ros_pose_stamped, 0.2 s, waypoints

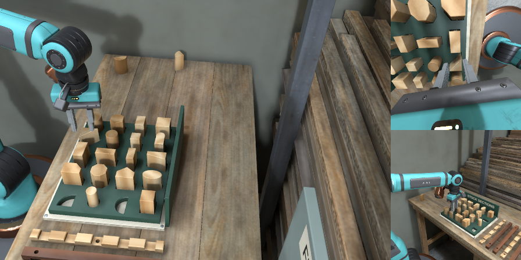R 405 -105 110, 0 0 -100, -99 -14 0, 33. Camera 695 -863 791, 0 75 -67, 100 3 4
pose: {position: {x: 0.4054, y: -0.1049, z: 0.1100}, orientation: {x: 0.755, y: -0.656, z: 0.002, w: 0.000}}
gripper: {position: 0.0329}

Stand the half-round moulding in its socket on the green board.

pose: {position: {x: 0.4100, y: 0.0061, z: 0.1104}, orientation: {x: 0.887, y: -0.462, z: -0.002, w: -0.001}}
